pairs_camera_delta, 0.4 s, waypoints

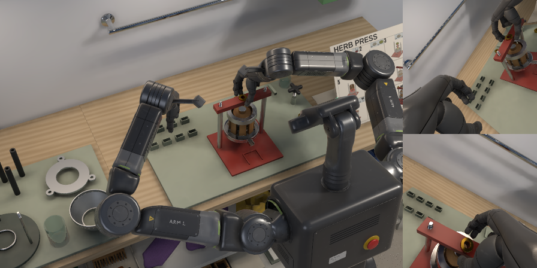R 130 -115 1747, -16 76 64, -41 -64 65, 40, tips 15 19 124, 23 75 126, 7 74 126, -10 40 64, -21 39 58. L -83 -36 1584, 1 67 74, -9 74 -67, 40, tips 15 -20 125, 23 -75 125, 6 -74 125, -10 -40 66, -21 -39 60. Base. Camera 1434, -1 -67 -74

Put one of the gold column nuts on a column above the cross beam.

R: position x=+0 y=-10 z=-10 grip=+1 thumb thumb_x=+0 thumb_y=+0 thumb_z=+0 index index_x=+0 index_y=+0 index_z=+0 middle middle_x=+0 middle_y=+0 middle_z=+0 ring ring_x=+0 ring_y=+1 ring_z=+3 little little_x=+0 little_y=+0 little_z=+1 | L: position x=+0 y=+0 z=+0 grip=+1 thumb thumb_x=+0 thumb_y=+0 thumb_z=+0 index index_x=+0 index_y=+0 index_z=+0 middle middle_x=+0 middle_y=+0 middle_z=+0 ring ring_x=+0 ring_y=+0 ring_z=+0 little little_x=+0 little_y=+0 little_z=-1 | base forward=+0 left=+0 turn_left=+0.0
